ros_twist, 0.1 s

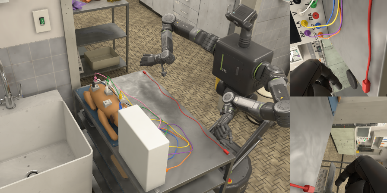R 331 -493 75, -30 -69 -66, 88 -46 8, 10, tips 15 29 125, 15 64 126, 7 43 74, -10 40 66, -21 39 60. L 406 302 68, 19 83 -52, -96 26 5, 10, tips 15 -29 124, 15 -64 125, 6 -44 75, -10 -40 66, -21 -39 60. Base. Camera 1389 915 1141, -48 -64 -60, -81 58 4

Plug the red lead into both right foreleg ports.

right_twist: {linear: {x: -0.008, y: -0.017, z: -0.098}, angular: {x: -0.24, y: 0.36, z: 0.32}}
right_gripper: {position: 0.010}
right_thumb: {thumb_x: 0.000, thumb_y: 0.000, thumb_z: 0.000}
right_index: {index_x: 0.000, index_y: 0.000, index_z: 0.000}
right_middle: {middle_x: 0.000, middle_y: 0.000, middle_z: 0.000}
right_ring: {ring_x: 0.000, ring_y: 0.000, ring_z: 0.000}
right_little: {little_x: 0.000, little_y: 0.000, little_z: 0.000}
left_twist: {linear: {x: 0.004, y: 0.000, z: -0.069}, angular: {x: -0.10, y: -0.11, z: 0.40}}
left_gripper: {position: 0.010}
left_thumb: {thumb_x: 0.000, thumb_y: 0.000, thumb_z: 0.000}
left_index: {index_x: 0.000, index_y: 0.000, index_z: 0.000}
left_middle: {middle_x: 0.000, middle_y: 0.000, middle_z: 0.000}
left_ring: {ring_x: 0.000, ring_y: 0.000, ring_z: 0.000}
left_little: {little_x: 0.000, little_y: 0.000, little_z: 0.000}
cmd_vel: {linear: {x: 0.000, y: 0.000}, angular: {z: 0.00}}
